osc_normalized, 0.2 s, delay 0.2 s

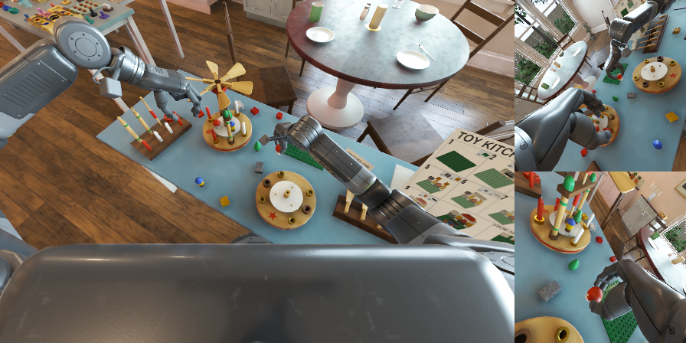R 469 -85 131, 0 0 -100, 98 20 0, 27, tips 16 23 125, 23 64 125, 7 64 126, -10 41 60, -21 40 54. L 431 201 332, 0 -1 -100, -43 90 0, 38, tips 15 -20 124, 24 -74 126, 6 -73 125, -10 -40 66, -21 -39 59. Base. Head 0 62. Camera 57 1 705, 47 0 -89, 0 -100 0

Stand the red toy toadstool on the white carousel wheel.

[-0.302, 0.025, -0.001, -0.001, 0.003, -0.012, 0.76, 0.000, 0.000, 0.000, 0.000, 0.000, 0.000, -0.006, 0.005, -0.005, -0.005, 0.008, 0.001, 0.000, 0.000, 0.000, -0.002, -0.001, 0.001, 0.000, 0.000, 0.000, 0.21, 0.000, 0.000, 0.000, 0.000, 0.000, 0.000, 0.000, 0.000, 0.000, 0.000, 0.000, 0.000, 0.000, 0.000, 0.000, 0.000, 0.000, 0.000, 0.000, 0.000]
